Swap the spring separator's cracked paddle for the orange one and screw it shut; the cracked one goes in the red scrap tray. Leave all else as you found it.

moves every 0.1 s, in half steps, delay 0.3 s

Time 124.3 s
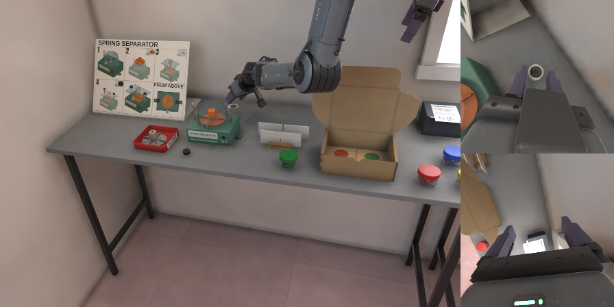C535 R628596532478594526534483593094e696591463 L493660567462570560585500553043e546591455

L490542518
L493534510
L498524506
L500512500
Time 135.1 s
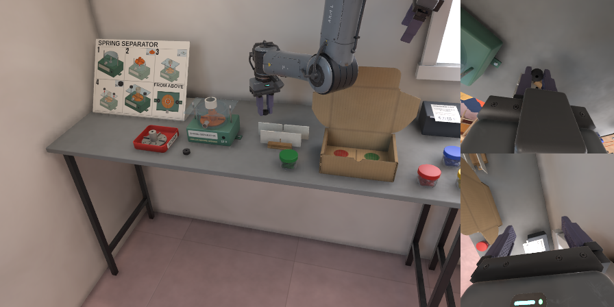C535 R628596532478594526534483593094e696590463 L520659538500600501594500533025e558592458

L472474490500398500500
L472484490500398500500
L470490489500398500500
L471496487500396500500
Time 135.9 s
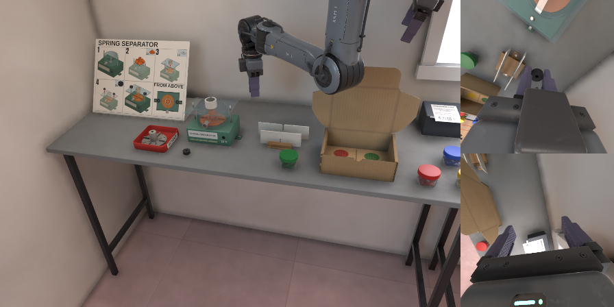C535 R628596532478594526534483593094e696590463 L511641534500600500489500599025e559592458

L470500489500398500500
L471500487500398500500
L469498487500398500500
L468498488500398500500
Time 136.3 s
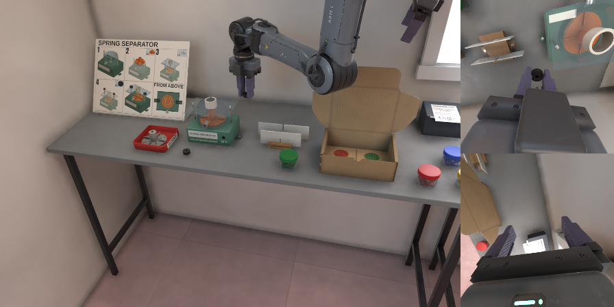C535 R628596532478594526534483593094e696591463 L504641531500600500415500553025e555592458

L470500489500400500500
L471500487498404499500
L474504489498416499500
L479506493499432502500
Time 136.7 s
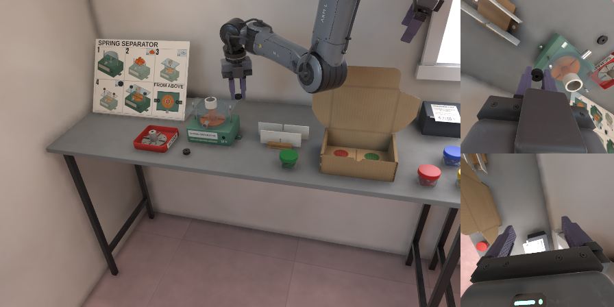C535 R628596532478594526534483593094e696591463 L497641528500600500403500477025e549591459

L487512494499458502500
L493518497500480500500
L498514499500492500500
hold
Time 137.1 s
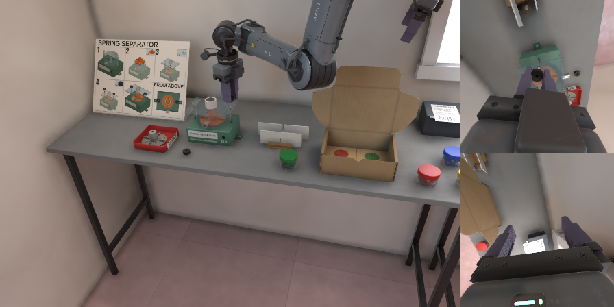C535 R628596532478594526534483592094e696591463 L492641526500600500432500427025e544590461

hold
hold
hold
hold
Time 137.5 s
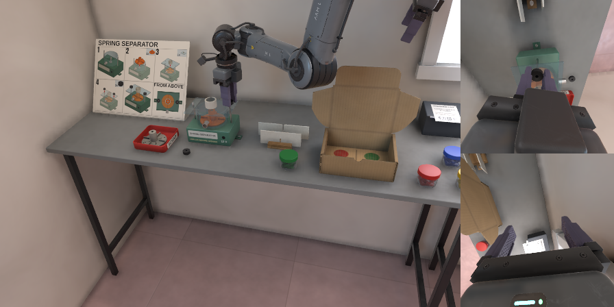C535 R628596533478594526534483592094e696591464 L490644526500600500444500417025e545590462

hold
L500502500
L502506501
L502508501
L503510499
L500510500
hold
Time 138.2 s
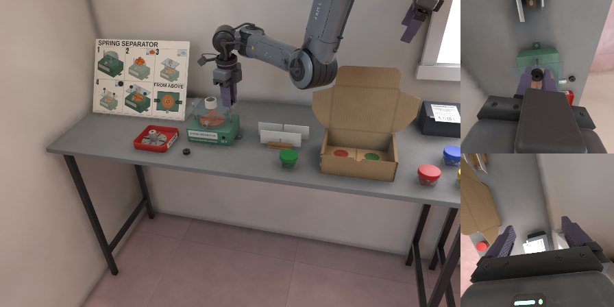C535 R628596532478594526534483592094e696591464 L490645526500600500444500417025e545591463

L500500500
hold
hold
L500500500500546500500
L500500500500592500500
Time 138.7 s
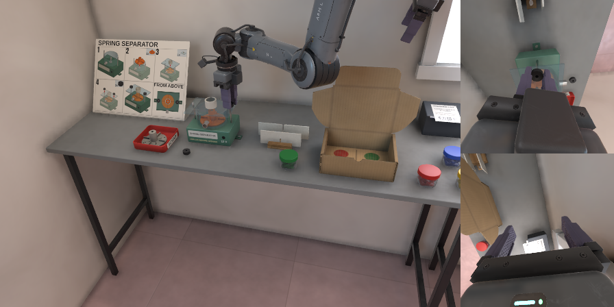C535 R628596532478594526534483592094e696591464 L491646526500600500444500417025e547591464

L500500500500608500500
L500500500500608500500
L500500500500608500500
L500500500500608500500
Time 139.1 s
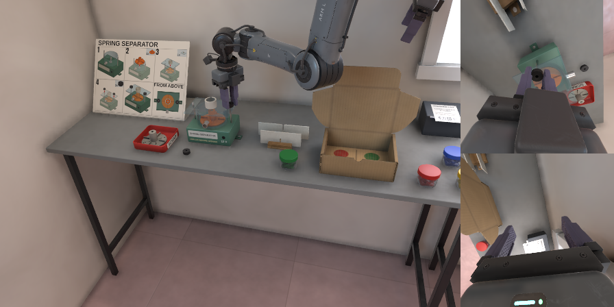C535 R628596532478594526534483593094e696591464 L490646526500600500413500450025e549591463

L500500500500608500500
L502500501500608500500
L502500501500606500500
L502500501500608500500
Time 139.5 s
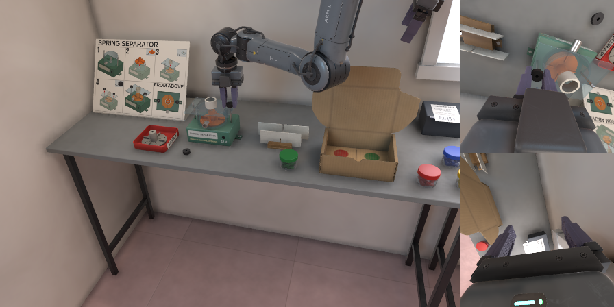C535 R628596532478594526534483593094e696591464 L490646526500600500405500530025e553592462

L502500501500608500500
L502500501500608500500
L502500501500608500500
L502500501500608500500
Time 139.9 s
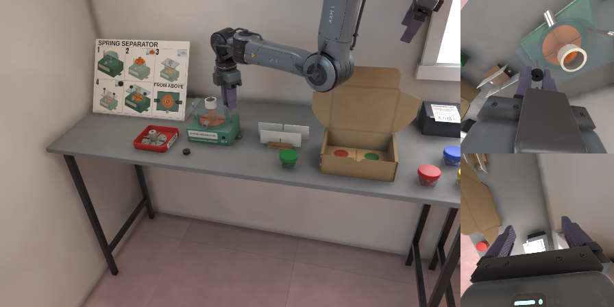C535 R628596532478594526534483592094e696591464 L490646526500600500459500591025e555592462

L502500501500608500500
L502500501500608500500e498498519
L502500501500608500500
L501500498500608500500
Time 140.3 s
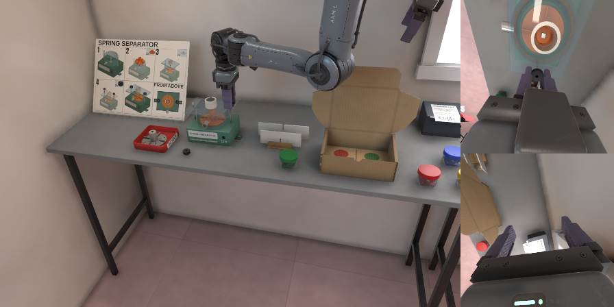C535 R628596532478594526534483593094e696591464 L490646526500600500540500592025e556592464

L501500498500606500500
L500500500500608500500
L500500500500608500500
L500500500500608500500
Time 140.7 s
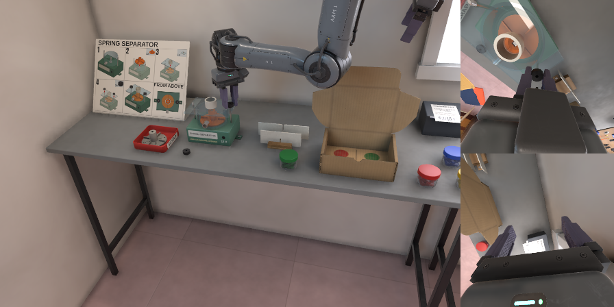C535 R628596533478594526534483592094e696591463 L490646526500600500591500542025e555591468

L500500500498608499500
L500500500498608499500e490496518
L500500500500608500500e496498509
L500500500500608500500e498500504
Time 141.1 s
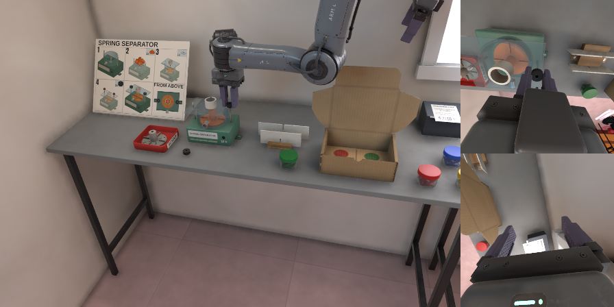C535 R628596532478594526534483592094e696591463 L490646526500600500588500452025e553591472

L498500499498606499500e500500500
L498500499500608500500e500500500
L498500499500608500500e500500500
L499500502500600500500e497500501
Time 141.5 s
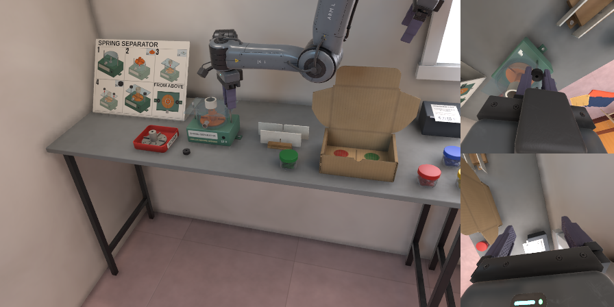C535 R628596532478594526534483593094e696591463 L491646526500600500524500403025e552590474

L499498502500562500500
L499498502500522500500
hold
hold
